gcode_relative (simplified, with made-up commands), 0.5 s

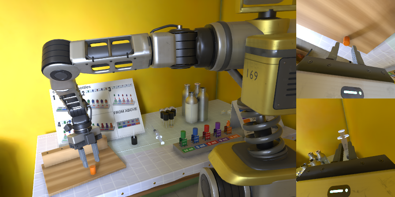R 539 -291 1045, 100 0 -2, 0 -100 0, 15. L 217 519 814, -16 -13 -98, 63 -78 0, 38. Base. Camera -532 367 1293, 94 -9 -31, -11 -99 -4

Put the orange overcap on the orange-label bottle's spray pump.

T1 G91 G1 X0.0 Y0.0 Z0.0 A0.0 B0.0 C0.0 S0.0
T2 G91 G1 X1.5 Y-1.2 Z-27.6 A0.0 B0.0 C0.0 S34.2
